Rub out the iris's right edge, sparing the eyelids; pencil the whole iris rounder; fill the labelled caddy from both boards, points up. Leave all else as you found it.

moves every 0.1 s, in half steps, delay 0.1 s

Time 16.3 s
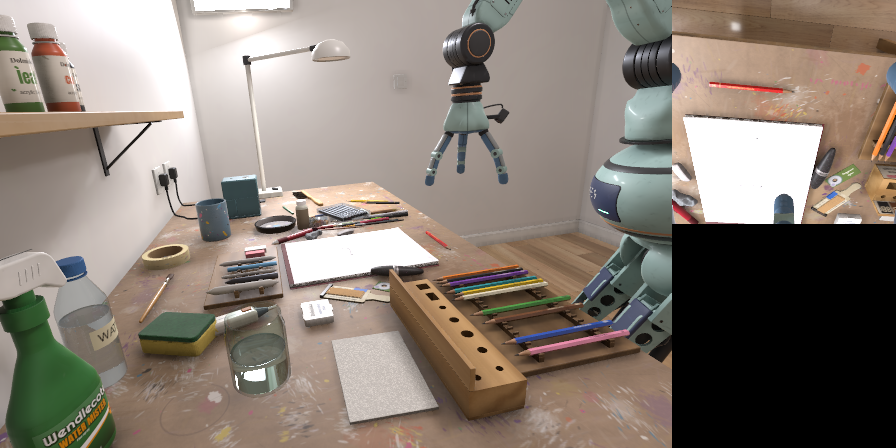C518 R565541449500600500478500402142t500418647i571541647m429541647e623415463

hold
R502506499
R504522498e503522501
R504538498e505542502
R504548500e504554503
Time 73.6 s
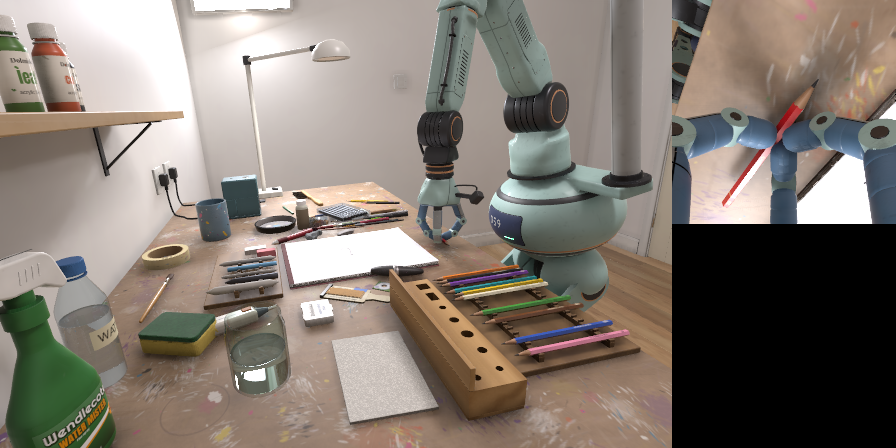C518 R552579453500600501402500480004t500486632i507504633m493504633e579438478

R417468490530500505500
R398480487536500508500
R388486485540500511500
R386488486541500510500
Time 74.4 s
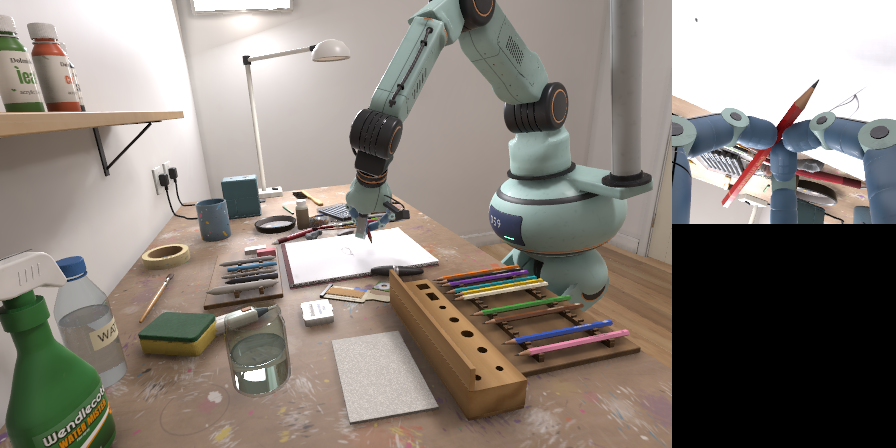C518 R508568450491585551402501481004t500486632i507504633m493504633e566458463

R443508494522498507500
R474522498512498505500
R493518499
hold
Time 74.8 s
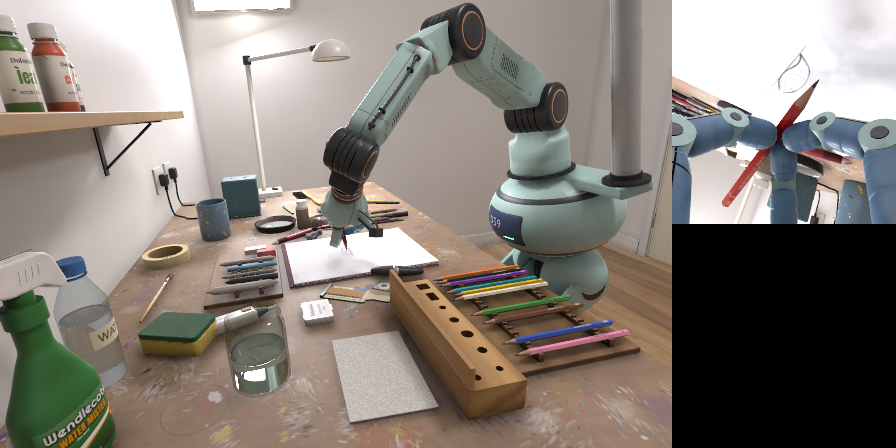C518 R497570449488577563402500481004t500486632i507504633m493504633e560473456

hold
hold
R496502509t500504498i494496496m506497496
R495506521t500505498i494496495m507496495
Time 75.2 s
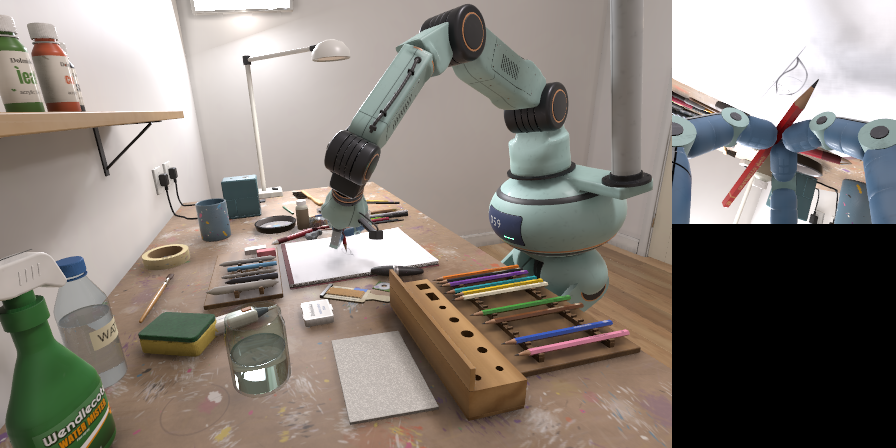C518 R497570449487577563402500480004t500486632i507504633m493504633e559474456

R492508532t500506497i493496494m508496494
R491510534i492495494
R493510524t500507496i491494493m509495493
R493510513i491494492m510494492
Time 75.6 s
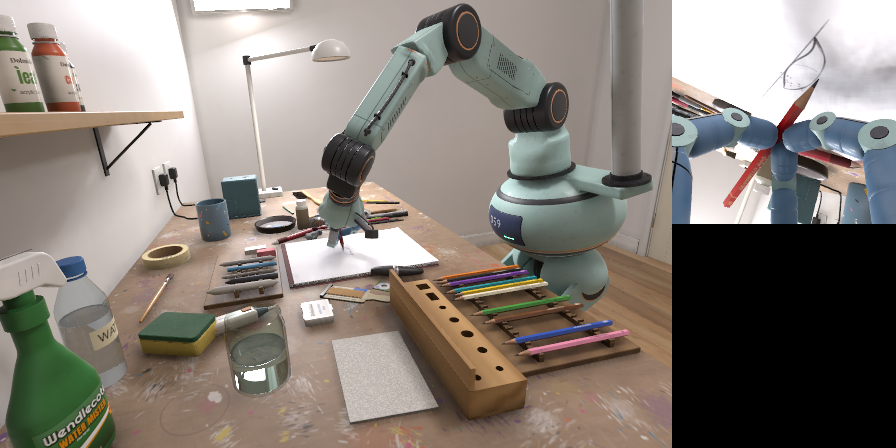C518 R495572455487577563402500480003t500486632i507504633m493504633e558473459

R496508509i490494491
R497506506t500508495i489493491m511493491
R499504503t500508495i489493491m511493490
R499504503t500509495m511492490
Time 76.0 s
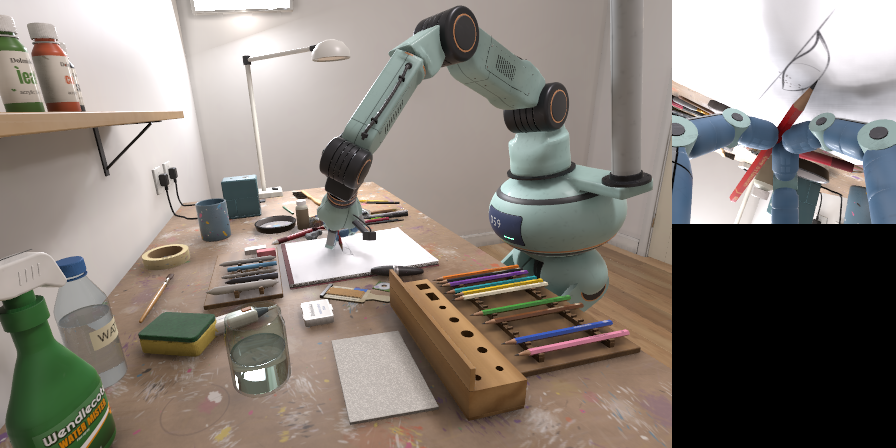C518 R494574457487577563402500480002t500487632i506504632m494504633e557474460

Rt500509494i488492489m512492489
Rt500510494
Ri487491489m513491488
Rt500510493i486491488m514491487
Rt500511493i486491487m514490486
Ri485490486m515490485
Rt500512492
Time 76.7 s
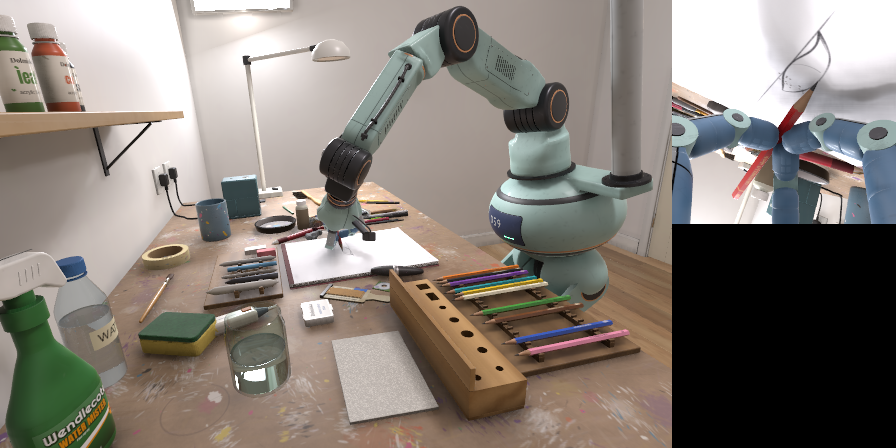C518 R494574457487577563402500480002t500487632i506504632m495505633e557474460

Ri484490485m516489484
Rt500513491i484489484m517489483
Ri483489484
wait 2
R501500497
R503502494
R503502494
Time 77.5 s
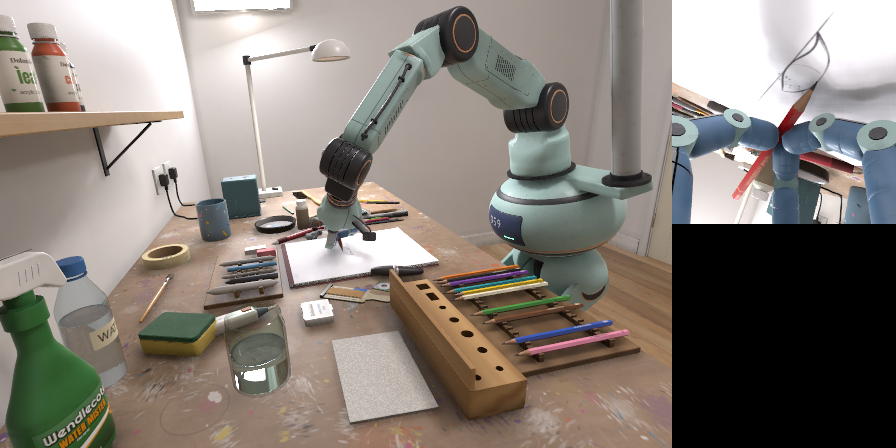C518 R494574457487577563402499480002t500487632i506505632m495505633e557474460

R504500495
R508500498
R509502500
R507502501
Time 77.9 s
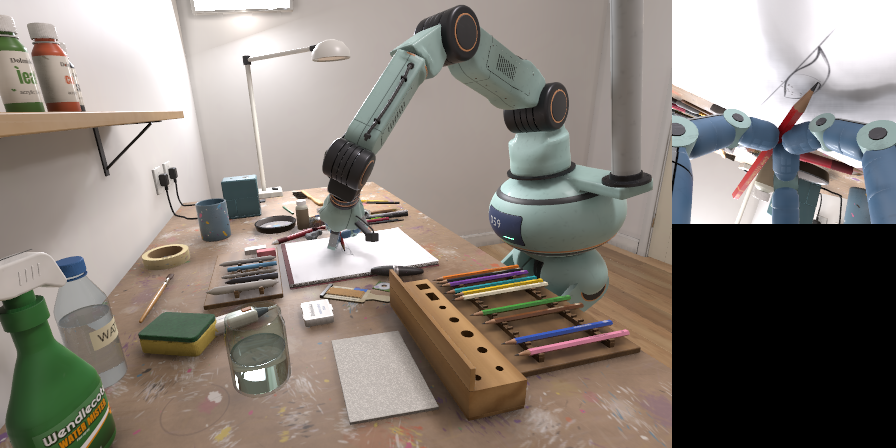C518 R496574456487577563402500480002t500487632i505505632m495505633e558473459

R508500502
R509500504
R507500505
R506500506
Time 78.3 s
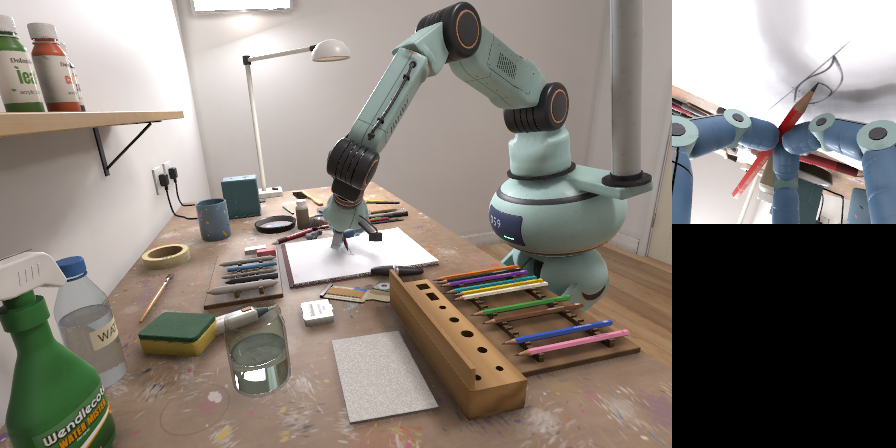C518 R497574457487577563402499480002t500487632i505505632m495505633e558472459

R505502509
R503502510
R502500508
R500500509
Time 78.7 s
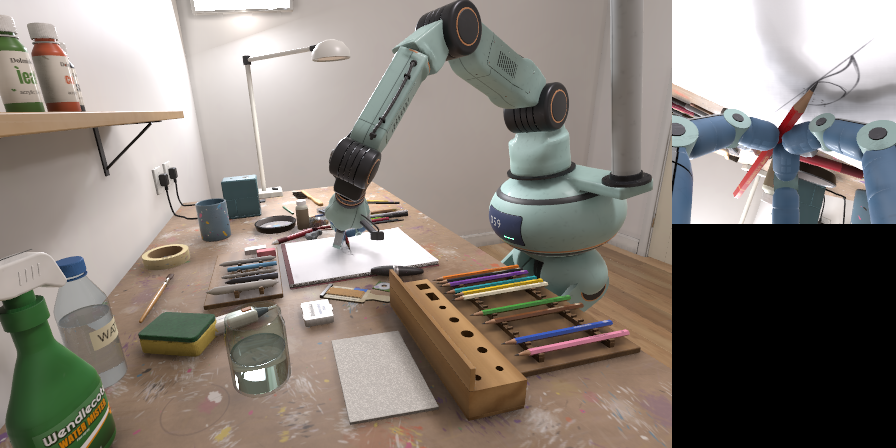C518 R498574458487577563402499480002t500487632i505505632m495505633e558471460

R498500510
R496500509
R495502507
R494502506
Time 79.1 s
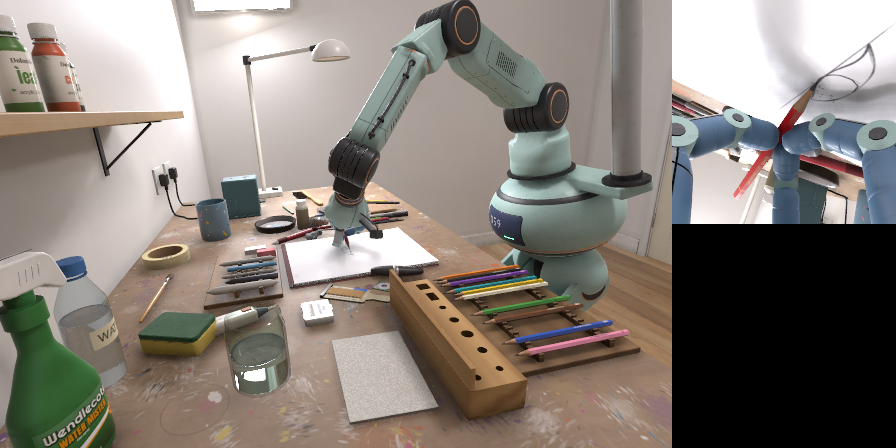C518 R498574460487577563402500480002t500487632i506505632m495505633e558470461

R494500506
R493500504
R490500503
R490502503
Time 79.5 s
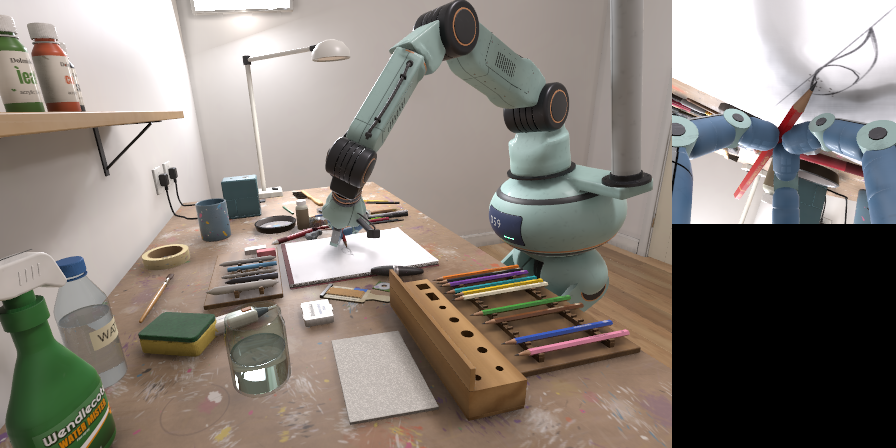C518 R496574461487577563402500480002t500487632i506504632m495505633e558471462

R491502500
R492500498
R491500496
R493500495
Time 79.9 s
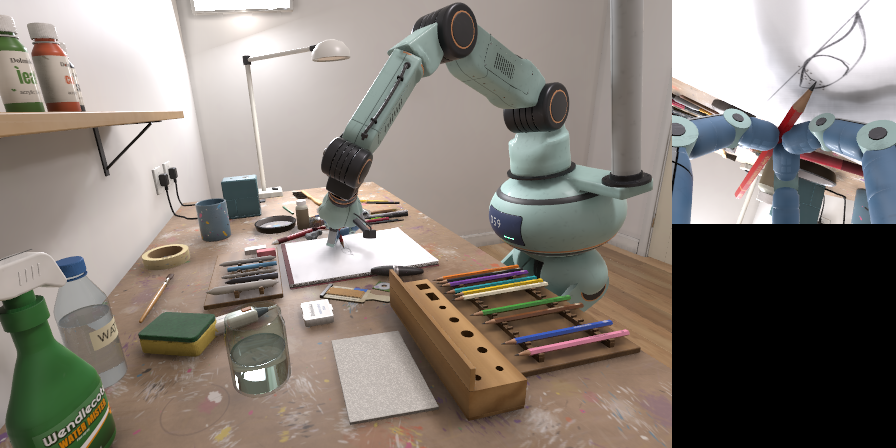C518 R494574461487577563402500480002t500487632i506504632m495505633e557472462

R494500494
R496500493
R499500494
R501498493
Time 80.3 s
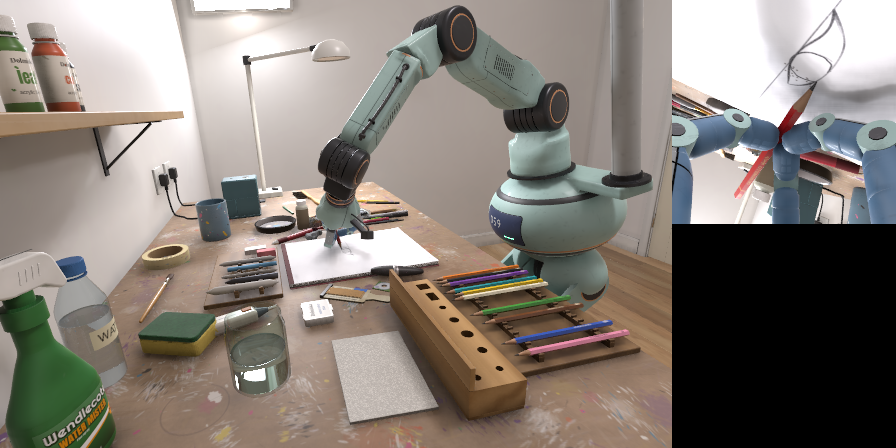C518 R493574460487577563402500480002t500487632i506504632m495505633e557473461

R501494493
R501490493
R502488492
R502488487
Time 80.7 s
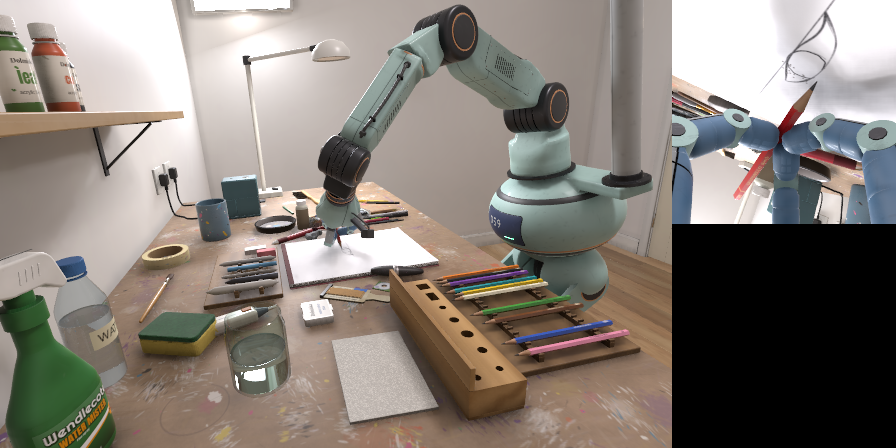C518 R493573458487577563402500480002t500487632i506505632m495505633e557473461

R503488485
R502492492
hold
hold
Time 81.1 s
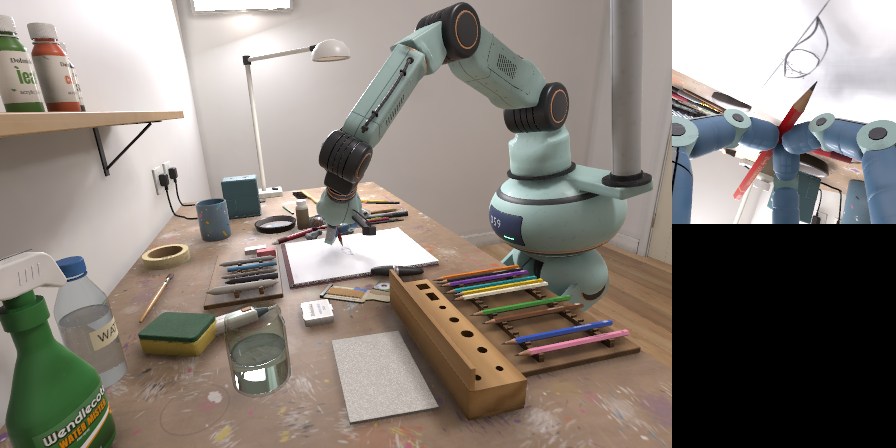C518 R494571456487577563402500480002t500487632i506505632m495505633e558472460

hold
R504490500
R513480500496500500500
R538486498487500498500
R567500498479500495500
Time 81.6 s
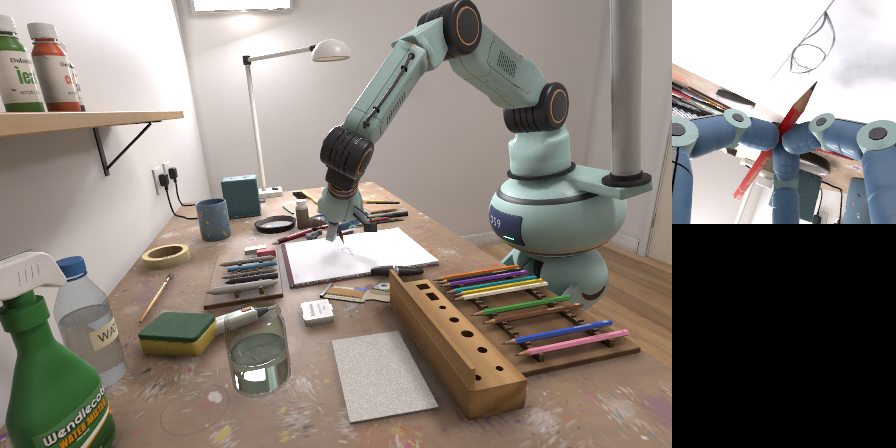C518 R495568456487578562402499480002t500487632i506505632m495505633e559469460

R589508498474502494500
R601510498468502492500
R607512497466500491500
R608514499466502491500
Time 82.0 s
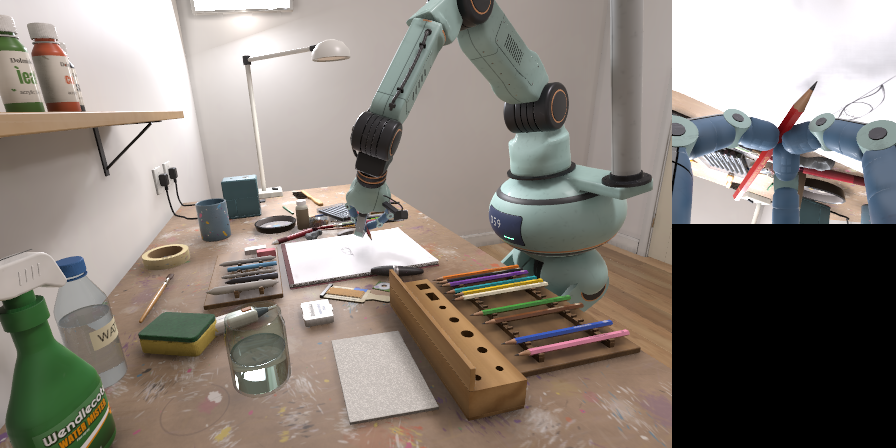C518 R513570455490588546402499480002t500487631i505505632m495505633e567454466

R608514499466502491500
R608514499466502491500
R604514499467502493500
R595514499469500494500
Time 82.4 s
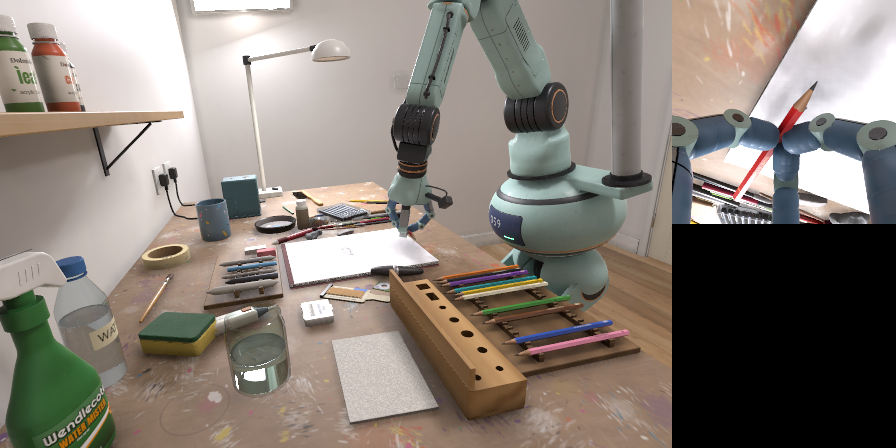C518 R537574454495597523402499481002t500487631i505505632m495505633e577442474

R570520499477500494500
R546528501484500495500
R521530500
R506526499
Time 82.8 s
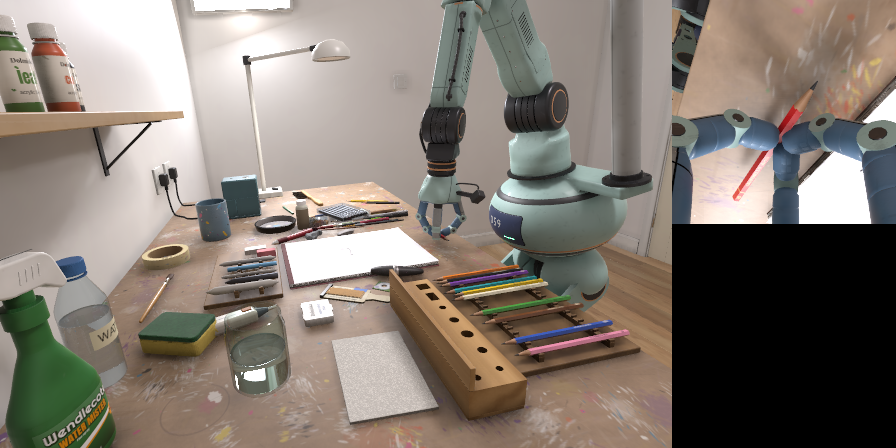C518 R553578453498600505402499481002t500487631i505505632m495505633e581438477

R502516499499500498500
hold
hold
hold
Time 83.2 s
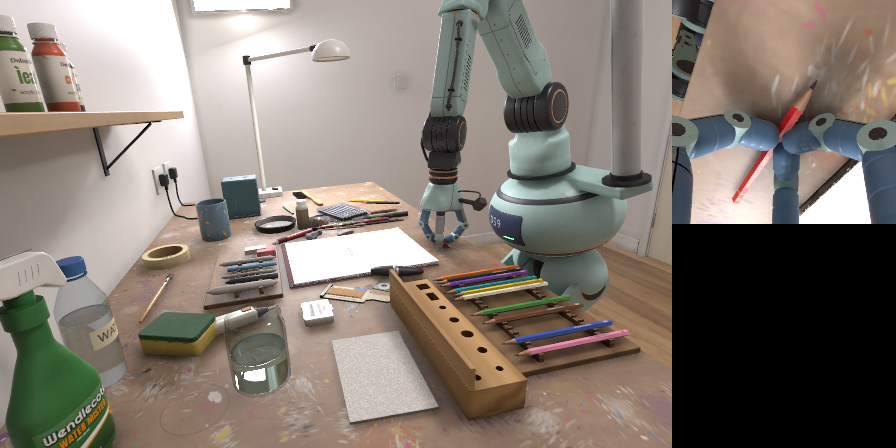C518 R554582453499600504402500481002t500487631i505505632m495505633e578440476

Rt500511492i486490485m514490485
Rt500504497i495496493m505495493
Rt500496500i507502498m493502498
Rt500494501i511505500m489505500
Rt500493502i510504502
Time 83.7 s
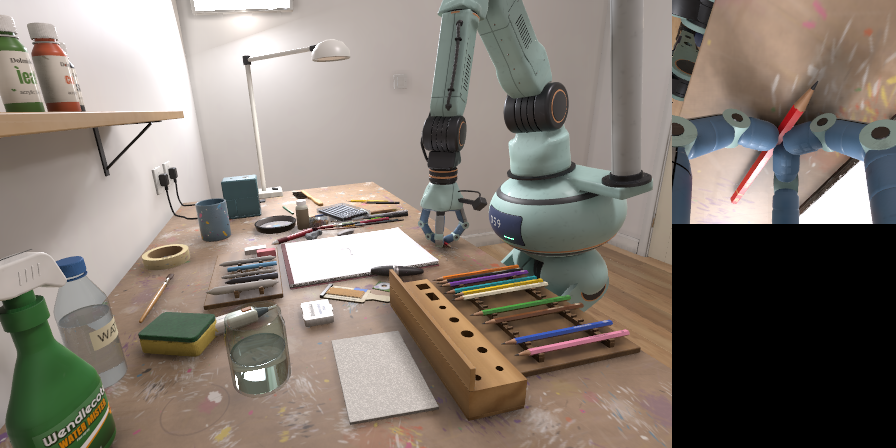C518 R554582453499600504402500481004t500486631i507505631m494505631e578440476

Rt500496501m493503502
Rt500499501m497501501
hold
hold
